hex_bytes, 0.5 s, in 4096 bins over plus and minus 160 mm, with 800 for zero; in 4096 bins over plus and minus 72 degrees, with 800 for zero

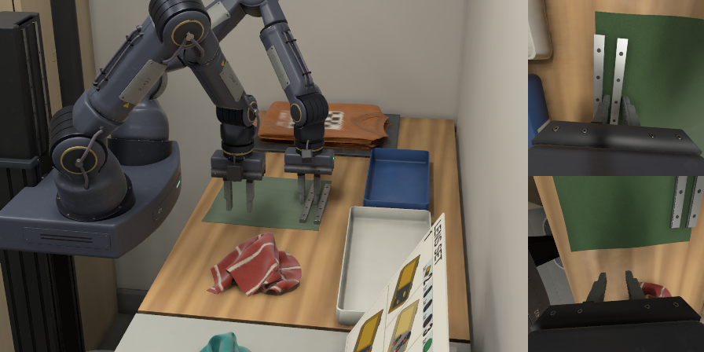R -65 821 1660, 0 100 0, 98 0 -19, 34. L 96 878 1806, 1 100 -1, -98 1 20, 22. Base. Camera 893, -1 41 91, 100 1 0

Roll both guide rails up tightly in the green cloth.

8DF71D830800800800B0574BA166427F77F6802C35800800800
